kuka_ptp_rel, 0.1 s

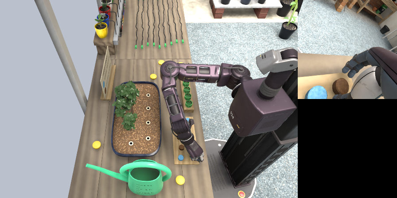R joints 92 24 -110 117 109 -42 -45, 312 57 30, 0 0 -100, -55 84 0, 39, tips 12 14 105, 20 65 106, 5 66 105, -8 34 56, -18 33 50. Torso joints 581. Base. Camera 613 429 1060, -12 -58 -80, -98 22 -1

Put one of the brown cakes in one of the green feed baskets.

GRIP(39.6)
